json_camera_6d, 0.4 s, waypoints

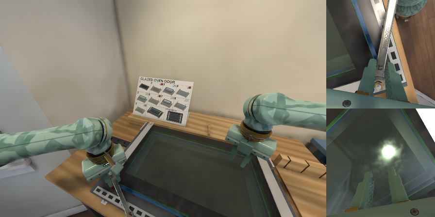R 263 181 383, 0 87 50, 69 36 -63, 24. L -171 249 379, 6 90 44, -80 31 -52, 16. Base. Head 0 30. Camera 535, 0 -87 -50
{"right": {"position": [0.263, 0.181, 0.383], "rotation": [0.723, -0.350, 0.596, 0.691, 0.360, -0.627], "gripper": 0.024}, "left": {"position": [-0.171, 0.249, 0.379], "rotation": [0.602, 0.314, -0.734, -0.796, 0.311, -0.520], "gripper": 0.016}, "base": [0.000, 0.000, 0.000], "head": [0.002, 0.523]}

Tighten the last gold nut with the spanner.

{"right": {"position": [0.263, 0.181, 0.382], "rotation": [0.724, -0.348, 0.595, 0.689, 0.365, -0.626], "gripper": 0.024}, "left": {"position": [-0.179, 0.252, 0.374], "rotation": [0.357, 0.381, -0.853, -0.933, 0.189, -0.306], "gripper": 0.000}, "base": [0.000, 0.000, 0.001], "head": [0.001, 0.524]}
